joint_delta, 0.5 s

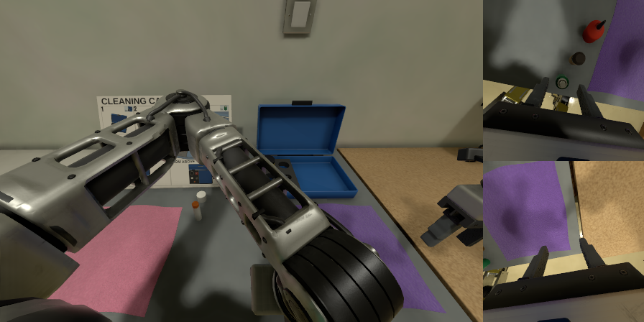R joints 106 62 -104 111 -83 88 -153, 408 -275 907, 0 0 -100, 36 -93 0, 60. L joints 91 3 -94 132 80 -99 149, 235 1 864, 24 9 -97, 36 -93 0, 55. Torso joints 330. Base. Head 20 38. Camera 121 30 1216, 74 27 -62, 35 -94 0

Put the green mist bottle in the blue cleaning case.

L476497456494453518503491 B500500500
